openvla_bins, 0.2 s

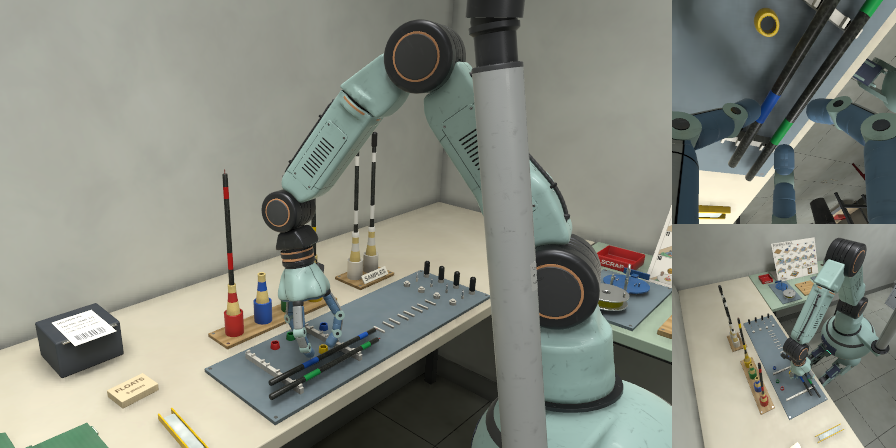R -40 218 1031, 17 97 14, 68 -1 -74, 41, tips 0 -29 146, 25 14 147, -25 14 146. Base. Camera 603, 1 -94 -33

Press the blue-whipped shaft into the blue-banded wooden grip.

128 137 131 129 129 129 59 128 131 128 124 125 128 131 126 128 128 128 128
